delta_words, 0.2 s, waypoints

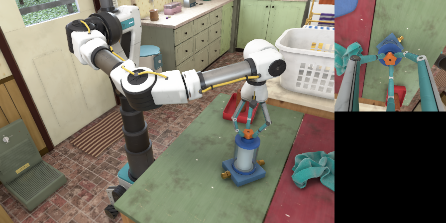R 250 562 674, 0 100 0, -65 0 76, 33, tips 0 -23 198, 20 9 199, -18 14 199. Camera 771, -4 56 83, 100 7 0

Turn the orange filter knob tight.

R up 1 away 1 ccw 4 close 13t500502499i495500499m503496498
